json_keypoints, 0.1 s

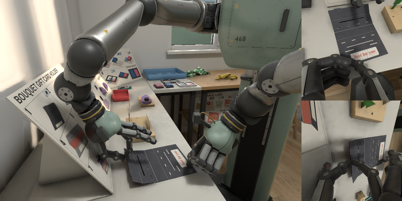R 582 -141 42, -40 17 -90, -82 37 44, 0, tips 0 -10 144, 23 91 138, 0 5 146, -23 91 138. L 442 -9 19, 42 -42 -81, -71 -71 0, 0, tips 0 0 145, 23 -11 108, 0 -12 108, -23 -11 108. Base. Camera 788 216 355, -61 -71 -35, -75 66 -1
{"right": {"points": [630.6, -161.0, 149.6, 590.6, -144.5, 37.3, 574.1, -137.2, 46.0], "thumb": [0.0, -10.1, 144.1], "index": [23.0, 90.7, 137.9], "middle": [0.0, 4.5, 146.0], "ring": [-23.0, 90.7, 137.9]}, "left": {"points": [391.9, 41.7, 116.0, 434.8, -15.9, 19.3, 448.9, -1.7, 19.3], "thumb": [0.0, 0.5, 145.2], "index": [23.0, -11.2, 108.5], "middle": [0.0, -11.5, 107.9], "ring": [-23.0, -11.2, 108.4]}, "base": [0.0, 0.0, 0.000]}

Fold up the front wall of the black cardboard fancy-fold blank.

{"right": {"points": [628.8, -162.2, 144.5, 590.9, -145.4, 31.5, 574.4, -137.9, 39.9], "thumb": [0.0, -7.7, 143.2], "index": [23.0, 91.5, 137.4], "middle": [0.0, 0.5, 144.0], "ring": [-23.0, 91.5, 137.4]}, "left": {"points": [394.3, 42.9, 109.9, 437.1, -13.6, 12.6, 451.2, 0.5, 12.6], "thumb": [0.0, 2.4, 146.3], "index": [23.0, -11.3, 108.6], "middle": [0.0, -11.4, 107.7], "ring": [-23.0, -11.3, 108.6]}, "base": [-0.1, 0.1, 0.000]}
